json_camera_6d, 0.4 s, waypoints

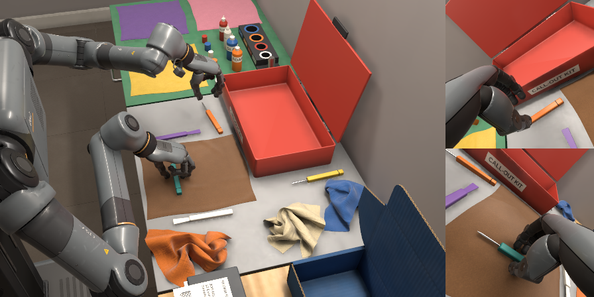R -128 64 1263, 4 70 71, 98 -17 11, 24, tips 17 26 123, 25 67 125, 6 67 124, -13 40 66. L -43 -157 1349, 0 69 72, -92 29 -28, 30, tips 17 -23 124, 26 -70 125, 6 -70 125, -13 -40 66. Base. Camera 971, 1 -69 -72
{"right": {"position": [-0.128, 0.064, 1.263], "rotation": [-0.204, -0.690, 0.694, 0.978, -0.173, 0.115], "gripper": 0.024, "thumb": [0.017, 0.026, 0.123], "index": [0.025, 0.067, 0.125], "middle": [0.006, 0.067, 0.124], "ring": [-0.013, 0.040, 0.066]}, "left": {"position": [-0.043, -0.157, 1.349], "rotation": [0.396, 0.660, -0.638, -0.918, 0.285, -0.275], "gripper": 0.030, "thumb": [0.017, -0.023, 0.124], "index": [0.026, -0.070, 0.125], "middle": [0.006, -0.070, 0.125], "ring": [-0.013, -0.040, 0.066]}, "base": [0.000, 0.000, 0.000]}

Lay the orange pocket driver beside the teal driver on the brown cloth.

{"right": {"position": [-0.128, 0.058, 1.256], "rotation": [-0.204, -0.690, 0.694, 0.978, -0.173, 0.115], "gripper": 0.025, "thumb": [0.017, 0.026, 0.123], "index": [0.026, 0.067, 0.125], "middle": [0.006, 0.067, 0.124], "ring": [-0.013, 0.040, 0.066]}, "left": {"position": [-0.043, -0.157, 1.349], "rotation": [0.396, 0.660, -0.638, -0.918, 0.285, -0.275], "gripper": 0.030, "thumb": [0.016, -0.023, 0.123], "index": [0.025, -0.070, 0.125], "middle": [0.006, -0.070, 0.124], "ring": [-0.013, -0.040, 0.066]}, "base": [0.000, 0.000, 0.000]}
